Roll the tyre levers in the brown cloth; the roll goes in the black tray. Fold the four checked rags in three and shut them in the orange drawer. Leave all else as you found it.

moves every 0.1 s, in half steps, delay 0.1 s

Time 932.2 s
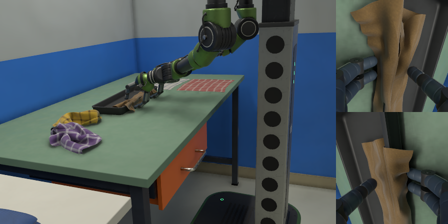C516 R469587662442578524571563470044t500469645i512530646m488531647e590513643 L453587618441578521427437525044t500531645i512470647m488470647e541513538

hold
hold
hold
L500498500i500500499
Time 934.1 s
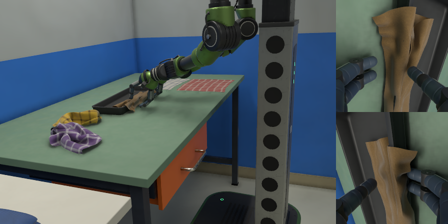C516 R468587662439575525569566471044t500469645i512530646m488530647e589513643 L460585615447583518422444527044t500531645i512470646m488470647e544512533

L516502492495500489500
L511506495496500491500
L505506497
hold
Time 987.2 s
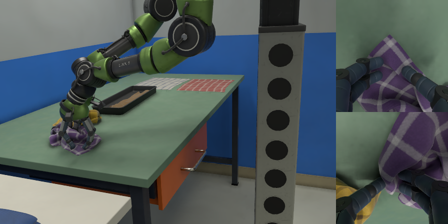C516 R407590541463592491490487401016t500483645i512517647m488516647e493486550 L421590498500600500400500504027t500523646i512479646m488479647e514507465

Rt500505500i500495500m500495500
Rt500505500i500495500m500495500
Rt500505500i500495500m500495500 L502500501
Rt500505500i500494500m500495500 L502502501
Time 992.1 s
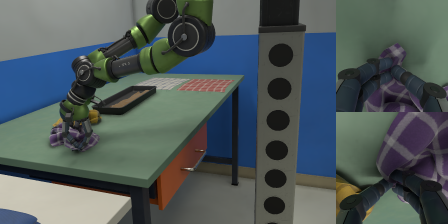C516 R407588541463593491490486401000t500494647i512506648m488506648e495488551 L421590498500600500400500504000t500507646i512492646m488494647e514507465

R513456509498508501500 L502458499
R518450511498510501500 L502452499501500504500
R523450514496514501500 L501450498501502504500
R526452517496518501500 L499452498502502506500
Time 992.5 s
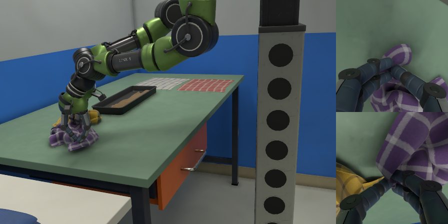C516 R409581543462592492485485402000t500494647i512506648m488506648e503493554 L421583498499600500400499504000t500507646i512493646m488494647e516507464

R531456520494522502500 L498452499502500506500
R531456522495524504500 L498454501502500508500
R531458522495524504500 L500454500504500507500
R531458522497524503500 L502456499505500509500
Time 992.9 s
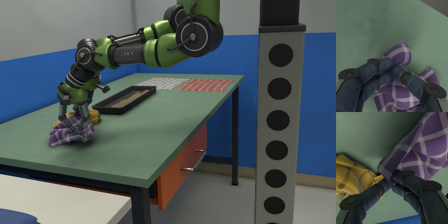C516 R414574546460592494474482405000t500494647i512506648m488506648e510498557 L420576498495600502400495504000t500507646i512493646m488494647e519507463

R533458522497524503500 L500456500505500509500
R533458522495524504500 L500456500502500508500
R531460520495524504500 L500458500502500508500
R528466517495520504500 L500460500502500508500
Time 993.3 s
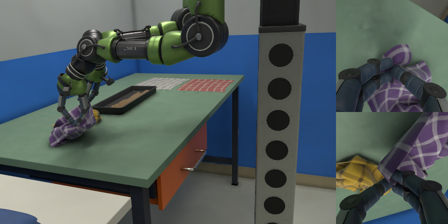C516 R419567549458591497461479410000t500494647i512506648m488506648e517501559 L420569497491600504401491504000t500507646i512493646m488494647e522507461

R523470514497518503500 L500466500
R518478511497512503500 L500476500501500504500
R510484507499508502500 L500484500
R507492504 L502492499501500502500
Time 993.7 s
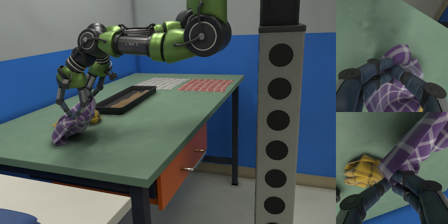C516 R422563552456590499453477415000t500494647i512506648m488506648e521502560 L420564498488599505401488504000t500507646i512493646m488494647e524507461

R505496503500502500500
hold
L502498499
hold
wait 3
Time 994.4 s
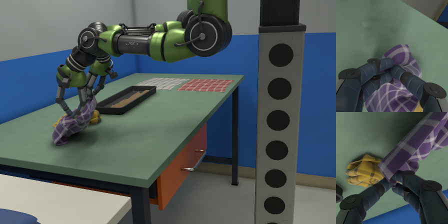C516 R422562552456590500452477415000t500494647i512506648m488506648e522502561 L420563497487599505401487504000t500507646i512493646m488494647e524507460

R502494501499502502500 L501494502
R506490505499504504500 L501490502502500501500
R511480509498506507500 L499480504505500503500
R517472514496508509500 L499472504506500507500
R524460518494512514500 L496460507509500508500
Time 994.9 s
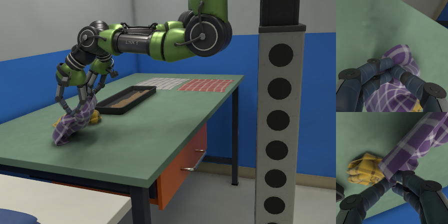C516 R423560553453588500451474417000t500494647i512506648m488506648e524503562 L419561498486599507401486504000t500507646i512493646m488494647e525507460

R529452523492516517500 L495450510509500510500
R531446527494518521500 L493442510512500511500
R531444528492518521500 L493440510512500511500
R532442530492518521500 L491440511514500511500
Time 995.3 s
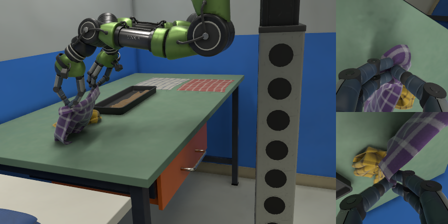C516 R427553557446584501447467422000t500494647i512506648m488506648e530505564 L418553499481597512402480503000t500507646i512493646m488494647e526507460

R533442528490518522500 L491440511514502511500
R531440528490518522500 L491438513514502513500
R529438527490516522500 L489436514515500514500
R524436526490516522500 L489436514515500514500
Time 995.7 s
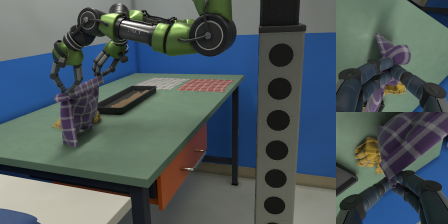C516 R432543561436577502444456430000t500494647i512506648m488506648e540506566 L416543501475595520403474502000t500507646i512493646m488494647e527507459

R524436524491516519500 L487436514515500516500
R522438525491516519500 L488436516515500516500
R519440524490514517500 L488438516515500516500
R517446522490512515500 L487444514515500514500
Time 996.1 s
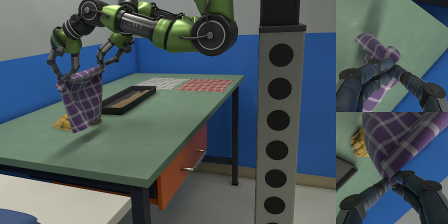C516 R435533565428569504444446437000t500494647i512506648m488506648e546507568 L414533504467590527406466499000t500507646i512494646m488494647e528507459

R516454518491510513500 L491454511512502513500
R512466513495508510500 L494466508509502510500
R509478508496504507500 L497476505506500507500
R506486505 L499486502
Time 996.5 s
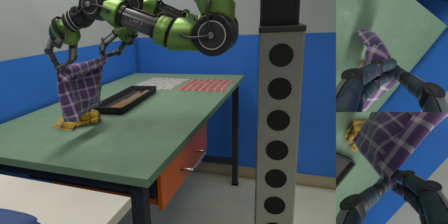C516 R437526568424565505445439443000t500494647i512506648m488506648e550507569 L412526506461586533409460497000t500505645i512498644m488494647e528506459

hold
hold
hold
hold
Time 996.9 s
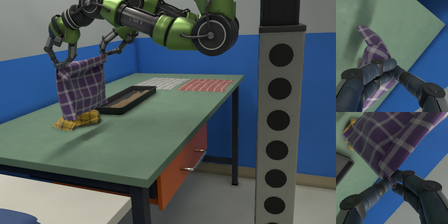C516 R437524569423564505445438444000t500494647i512506648m488506648e551507569 L411525507460585534409459496000t500505645i512498644m488494647e528506459

hold
hold
hold
hold
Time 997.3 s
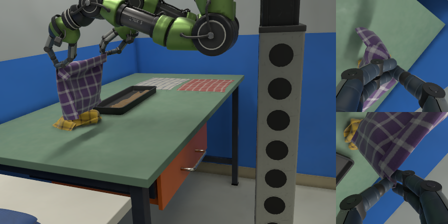C516 R437524569423564505445438444000t500494647i512506648m488506648e551507569 L411525507460585534409459496000t500505645i512498644m488494647e528506459

hold
hold
hold
hold
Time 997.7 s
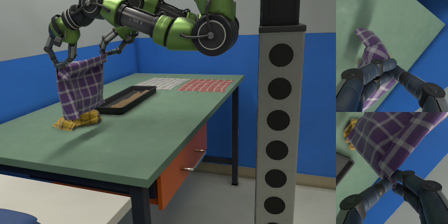C516 R437524569423564505445438444000t500494647i512506648m488506648e551507569 L411525506460585534409459496000t500505645i512498644m488494647e528506459

hold
hold
hold
hold
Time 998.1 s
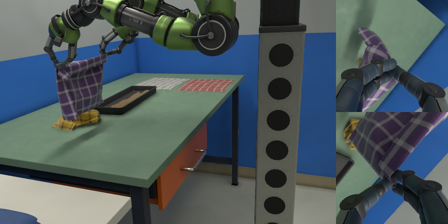C516 R437524569423564505445438444000t500494647i512506648m488506648e551507569 L411525506460585534409459496000t500505645i512498644m488494647e528506459

hold
hold
R501504498500502500500 L501502498
R503508495 L501508496499500498500
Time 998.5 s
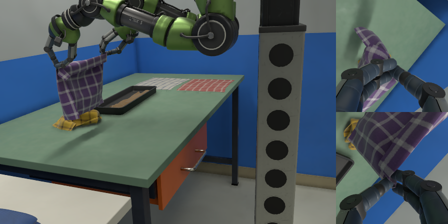C516 R437524569423564505445438444000t500494647i512506648m488506648e551507569 L411525506460585534409459496000t500505645i512498644m488494647e528506459

R501518489498502499500 L502518491
R499528484497502497500 L500528487499500496500
R498540478494502495500 L501540481496500495500
R498548471493502496500 L500550479496502493500
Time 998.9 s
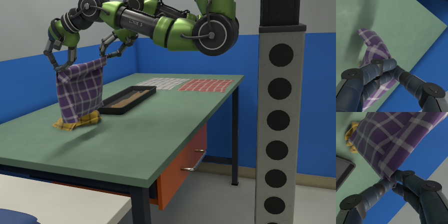C516 R437528567424564505444438445000t500494647i512506648m488506648e550507569 L411528505462586534408460497000t500505645i512498644m488494647e528506459

R504556470492502494500 L506556477496502493500
R512560469491504492500 L512560478495502491500
R522560475491504492500 L525560478495502491500
R531558478491504492500 L532558482495502491500
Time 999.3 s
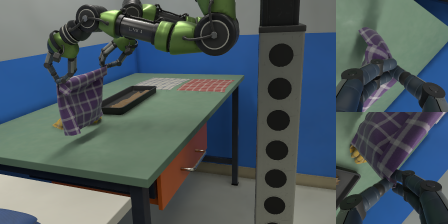C516 R437537562426567504441438449000t500494647i512506648m488506648e550507569 L412537502466588532407465498000t500505645i512498644m488494647e529506459

R541556482491504492500 L541556484495504491500
R546554487491504492500 L544554487493504492500
R551554489491504490500 L549552488493504492500
R551550489491504490500 L551552489493504492500
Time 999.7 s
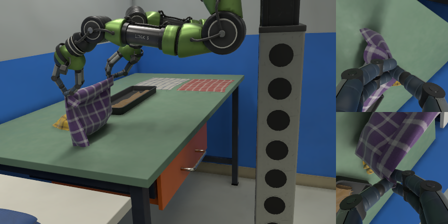C516 R443546559429571503437438453000t500494647i512506648m488506648e554507570 L418547499471591530405469501000t500505645i512498644m488494647e533506458

R553548489491504490500 L554548491495504491500
R555544488493502490500 L555546490495504491500
R557542490493502490500 L557542490495502491500
R559540489493504490500 L559540489493502490500
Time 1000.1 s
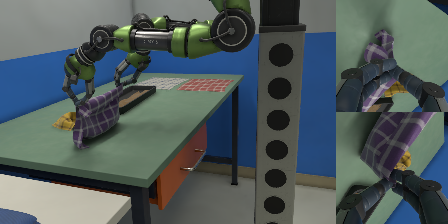C516 R452555557434575501432440458000t500494647i512506648m488506648e560506571 L427555497476593528403474504000t500505645i512498644m488494647e539505457

R562540490493504490500 L561540488493502490500
R562540490493504490500 L562540490493502490500
R562540490495504489500 L562540490493502492500
R559538489495504489500 L560538491493502492500
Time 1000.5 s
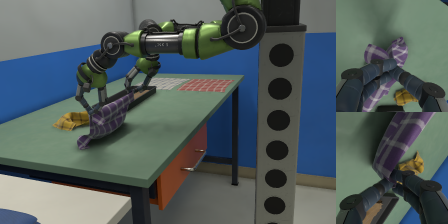C516 R461561556438578499428442461000t500494647i512506648m488506648e565506573 L436562496482595524402480506000t500504645i512498644m488494647e544503454

R559538489494504487500 L559538489493502492500
R559538489492504488500 L560538491493502492500
R562536490492506488500 L562538490493502490500
R562534490492506488500 L562534490493502490500
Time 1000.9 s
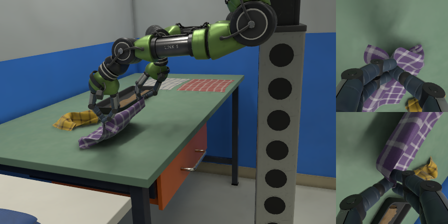C516 R471568554443582498423446465000t500494647i512506648m488506648e570504575 L446568494487597521401485508000t500504645i512498644m488494647e550501451

R564532490494506487500 L564532490493502490500
R563530488494506485500 L565530487493502490500
R566528489494508485500 L566530489492504488500
R565528487491508484500 L566528489492504488500
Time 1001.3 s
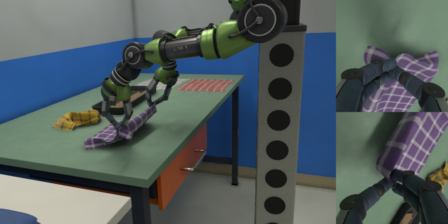C516 R482573552449586497418451470000t500494647i512506648m488506648e575503578 L457574492493598517401491509000t500504645i512498644m488494647e554499447

R566526489492508486500 L564528490492504488500
R564526490492508486500 L564526490492504488500
R555522490494506487500 L555522490493504490500
R548520492495506489500 L548520492493502492500
